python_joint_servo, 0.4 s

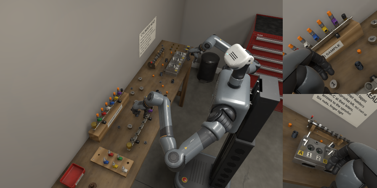R joints -46 55 58 118 -109 72 -169, 343 -522 160, 0 1 -100, 92 -40 0, 36, tips 17 21 123, 26 73 125, 6 73 124, -13 40 66. L joints 40 62 -43 131 43 -84 64, 535 146 143, -4 -1 -100, -100 7 4, 39, tips 17 -19 124, 26 -75 125, 6 -75 125, -13 -40 66. Torso joints 664. Base. Camera 211 963 1194, 26 -66 -71, -93 -36 0
right.servo_j([-0.811, 0.959, 1.009, 2.067, -1.904, 1.250, -2.954])
right.gripper.move(0.036)
right.move_thumb(0.017, 0.021, 0.123)
right.move_index(0.026, 0.073, 0.125)
right.move_middle(0.006, 0.073, 0.124)
right.move_ring(-0.013, 0.040, 0.066)
left.servo_j([0.694, 1.086, -0.747, 2.283, 0.756, -1.460, 1.113])
left.gripper.move(0.039)
left.move_thumb(0.017, -0.019, 0.124)
left.move_index(0.026, -0.075, 0.125)
left.move_middle(0.006, -0.075, 0.125)
left.move_ring(-0.013, -0.040, 0.066)
torso.move(0.664)
base.move(0.000, 0.000, 0.000)

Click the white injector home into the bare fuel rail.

right.servo_j([-0.810, 0.960, 1.008, 2.067, -1.905, 1.250, -2.953])
right.move_thumb(0.017, 0.020, 0.123)
right.move_index(0.026, 0.072, 0.125)
right.move_middle(0.006, 0.074, 0.124)
right.move_ring(-0.013, 0.040, 0.067)
left.servo_j([0.379, 1.377, -0.521, 2.340, 0.813, -1.176, 1.003])
left.move_ring(-0.013, -0.040, 0.067)
